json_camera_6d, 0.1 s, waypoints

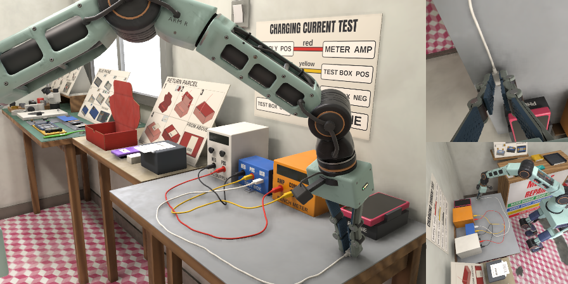R 265 196 729, 27 86 44, -63 -18 75, 12. Base. Camera 1152, -1 -97 -25
{"arm": {"position": [0.265, 0.196, 0.729], "rotation": [-0.724, 0.482, -0.494, -0.633, -0.180, 0.753], "gripper": 0.012}, "base": [0.000, 0.000, 0.000]}

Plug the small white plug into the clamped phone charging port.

{"arm": {"position": [0.270, 0.180, 0.733], "rotation": [-0.724, 0.483, -0.493, -0.633, -0.179, 0.753], "gripper": 0.007}, "base": [0.000, 0.000, 0.000]}
